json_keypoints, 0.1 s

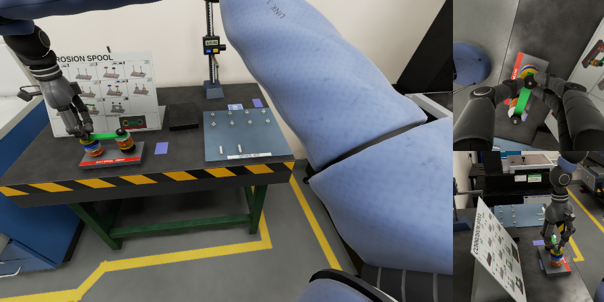R 778 195 128, 0 0 -100, 100 2 0, 16, tips 0 -19 176, 15 20 178, -15 19 178. Base. Camera 133 -33 530, 67 -27 -69, -38 -93 0
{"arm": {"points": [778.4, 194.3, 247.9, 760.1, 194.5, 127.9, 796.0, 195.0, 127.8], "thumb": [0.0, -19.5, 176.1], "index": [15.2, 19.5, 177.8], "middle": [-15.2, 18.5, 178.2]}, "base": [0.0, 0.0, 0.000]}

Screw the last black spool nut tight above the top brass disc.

{"arm": {"points": [778.1, 195.0, 247.9, 758.7, 194.8, 127.9, 796.5, 196.3, 127.8], "thumb": [0.0, -21.5, 176.1], "index": [15.2, 21.5, 177.8], "middle": [-15.2, 20.5, 178.2]}}
